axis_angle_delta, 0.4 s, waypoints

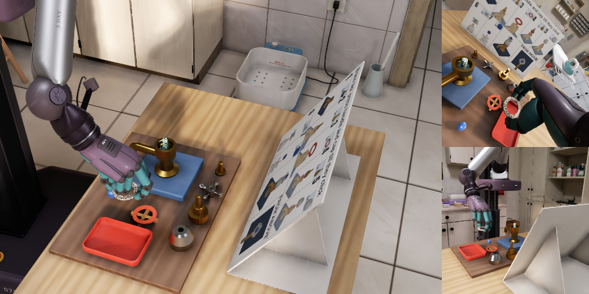R 509 -397 123, -1 0 -100, 100 -1 -1, 45, tips 15 16 124, 24 76 125, 6 76 125, -10 43 57, -22 41 52. Camera 860 -1102 946, -17 72 -68, 97 25 2

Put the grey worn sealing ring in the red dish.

position: -1.1 -5.0 -8.0; rotation: -0.07 -0.15 -0.99 3.3; gripper: 3.0; thumb: 0.1 0.7 -0.1; index: -0.1 -0.4 -0.1; middle: 0.0 -0.3 -0.1; ring: 0.0 0.0 0.0; little: 0.0 0.0 0.0
